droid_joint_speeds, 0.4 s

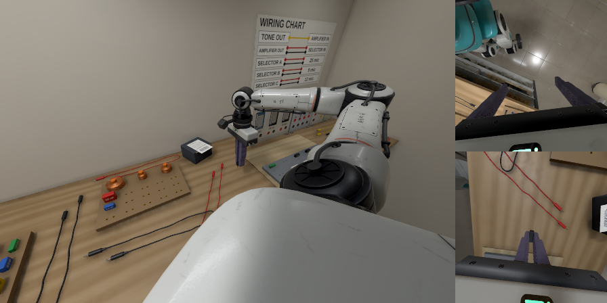R joints 62 110 -65 111 -82 85 -52, 276 -545 962, 0 -1 -100, 82 -57 0, 11. L joints 144 77 -102 125 125 -115 55, 270 330 1142, 0 0 -100, 0 100 0, 128. Torso joints 369. Base. Head -64 35. Camera 108 -79 1356, 36 -74 -57, -90 -44 0

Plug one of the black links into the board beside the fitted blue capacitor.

[-0.04, -0.71, 0.34, 0.07, -0.22, 0.34, 0.73, 1.00, 0.00, 0.00, 0.00, 0.00, 0.00, 0.00, 0.00, 0.00, 0.000, 0.000, 0.000, 0.000, 0.00, 0.00]
